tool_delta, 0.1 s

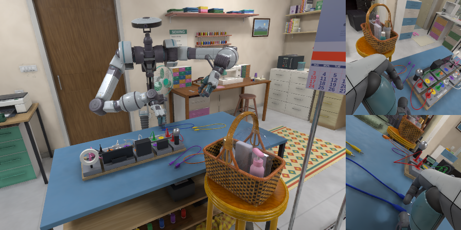R -104 568 1266, 4 99 -14, 26 -14 -95, 8, tips 24 38 134, 26 79 135, 9 54 93. L 150 301 1140, -65 75 10, -10 -21 97, 9, tips 24 -37 133, 26 -79 135, 9 -55 93. Base. Camera 576, -2 35 94, 100 4 0

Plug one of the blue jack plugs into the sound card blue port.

R500499506500500500501t500500500i500500500m500500500 L500500500500500500501t500500501i500500500m500500500
